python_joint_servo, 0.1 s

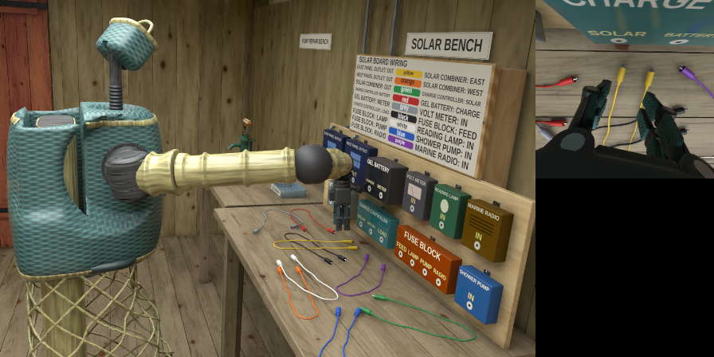R joints 100 30 72 87 95 76 -105, 856 -103 89, 8 -2 -100, -35 -94 -1, 54. Torso joints 654. Base. Camera -95 -1675 726, 36 90 -26, 93 -36 5
arm.servo_j([1.753, 0.532, 1.254, 1.514, 1.663, 1.333, -1.829])
arm.gripper.move(0.054)
torso.move(0.654)
base.move(0.000, 0.000, 0.000)

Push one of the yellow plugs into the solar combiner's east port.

arm.servo_j([1.731, 0.510, 1.248, 1.455, 1.657, 1.315, -1.854])
